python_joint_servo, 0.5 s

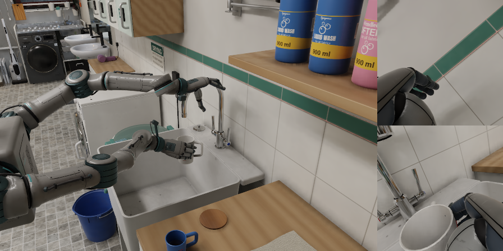R joints 79 -16 79 44 1 70 -40, 716 201 916, 64 55 -54, 65 -76 -1, 70, tips 15 5 123, 21 91 122, 4 89 123, -13 86 119, -28 86 105. L joints 113 24 71 67 29 53 -118, 806 107 1168, 63 4 -78, -78 -6 -63, 93, tips 15 11 122, 21 -104 119, 4 -105 123, -13 -105 119, -28 -102 98. Torso joints 787. Camera 310 -896 1593, 32 84 -44, 93 -37 -3
right.servo_j([1.378, -0.277, 1.384, 0.762, 0.022, 1.215, -0.691])
right.gripper.move(0.070)
right.move_thumb(0.015, 0.005, 0.123)
right.move_index(0.021, 0.091, 0.122)
right.move_middle(0.004, 0.089, 0.123)
right.move_ring(-0.013, 0.086, 0.119)
right.move_little(-0.028, 0.086, 0.105)
left.servo_j([1.972, 0.424, 1.243, 1.177, 0.500, 0.930, -2.065])
left.gripper.move(0.093)
left.move_thumb(0.015, 0.011, 0.122)
left.move_index(0.021, -0.104, 0.119)
left.move_middle(0.004, -0.105, 0.123)
left.move_ring(-0.013, -0.105, 0.119)
left.move_little(-0.028, -0.102, 0.098)
torso.move(0.787)

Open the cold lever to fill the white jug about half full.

right.servo_j([1.377, -0.271, 1.386, 0.773, 0.015, 1.220, -0.691])
right.gripper.move(0.055)
right.move_thumb(0.015, 0.037, 0.117)
right.move_index(0.021, 0.073, 0.123)
right.move_middle(0.004, 0.080, 0.122)
right.move_ring(-0.012, 0.081, 0.119)
left.servo_j([1.975, 0.426, 1.236, 1.184, 0.497, 0.931, -2.057])
left.move_thumb(0.015, 0.010, 0.122)
left.move_middle(0.004, -0.104, 0.123)
left.move_ring(-0.012, -0.105, 0.119)
torso.move(0.738)
